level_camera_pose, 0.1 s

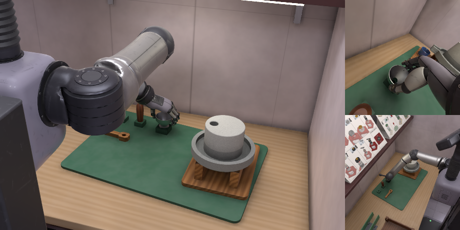R -13 698 1145, 6 94 35, 99 0 -16, 59, tips 13 7 105, 18 85 106, 3 72 106, -11 73 102. Base. Camera 764, 1 52 86, 100 -2 0
R497674536506594535599500484059t500500500i500500500m500500500r500500500 B500500500

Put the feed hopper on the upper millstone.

R497674536506594535599500484039t500513499i500494501m500495499r500502500
